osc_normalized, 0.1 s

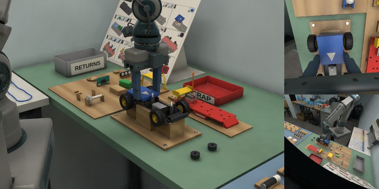R 188 -376 84, 0 1 -100, 55 -84 -1, 55. Base. Camera -752 -260 476, 92 -10 -39, -11 -99 -1

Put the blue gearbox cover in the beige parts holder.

[0.001, -0.002, 0.012, 0.000, 0.000, -0.012, 0.18, 0.000, 0.000, 0.000]
